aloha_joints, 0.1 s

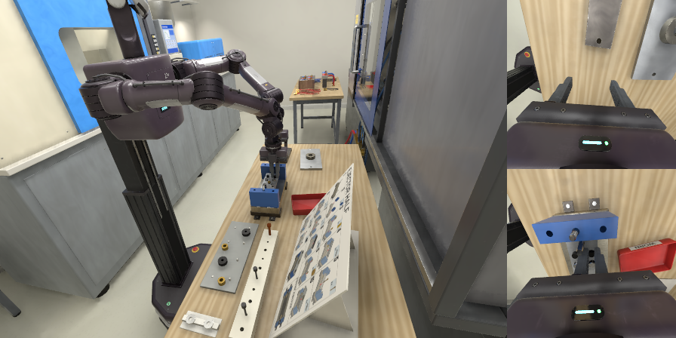R joints 90 -9 -122 59 -65 15 74, 520 42 97, -1 -4 -100, 100 -6 -1, 11. L joints 96 41 -127 88 -58 6 44, 510 263 89, 0 0 -100, 100 -6 0, 72. Torso joints 859. Base. Camera 644 -829 624, -21 85 -49, 98 18 -10
[1.682, 0.710, -2.209, 1.529, -1.006, 0.101, 0.762, 0.65, 1.577, -0.148, -2.121, 1.028, -1.129, 0.269, 1.296, 0.10, 0.859, 0.000, 0.000, 0.000]

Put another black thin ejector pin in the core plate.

[1.682, 0.710, -2.209, 1.529, -1.006, 0.100, 0.762, 0.65, 1.577, -0.148, -2.121, 1.029, -1.129, 0.268, 1.297, 0.24, 0.859, 0.000, 0.000, 0.000]
